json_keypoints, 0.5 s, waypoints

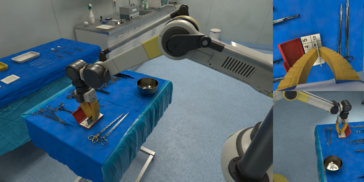R 464 576 21, -10 -10 -99, -70 -70 14, 1. Camera -172 519 599, 80 -20 -57, -26 -97 -1
{"arm": {"points": [476.1, 587.8, 140.3, 471.7, 583.7, 20.0, 456.9, 568.9, 22.9]}}

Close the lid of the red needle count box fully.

{"arm": {"points": [475.1, 586.4, 141.1, 487.6, 599.0, 18.5, 444.5, 555.7, 25.0]}}
